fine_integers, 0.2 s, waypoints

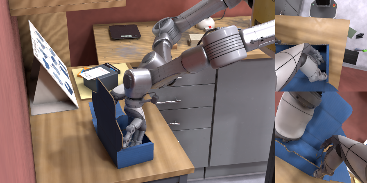R 684 -6 68, 18 3 -98, 98 13 18, 89, tips 10 0 134, 25 99 136, 7 111 134, -11 97 132. L 699 178 55, 54 52 -66, 47 47 75, 34, tips 13 -17 135, 24 -66 135, 7 -69 134, -11 -65 131. Base. Camera 985 1333 911, -23 -85 -47, -96 27 -1
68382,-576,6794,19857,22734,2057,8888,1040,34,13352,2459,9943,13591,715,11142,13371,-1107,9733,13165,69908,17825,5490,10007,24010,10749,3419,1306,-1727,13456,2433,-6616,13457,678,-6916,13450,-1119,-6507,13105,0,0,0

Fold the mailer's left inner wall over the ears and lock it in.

68403,-562,5885,20028,22865,1671,7380,1042,153,13367,2454,9962,13589,665,10359,13541,-1109,9792,13166,70195,18207,3983,10125,24163,10654,2252,1493,-3294,13320,2437,-6700,13459,681,-6946,13454,-1121,-6498,13107,-21,69,1
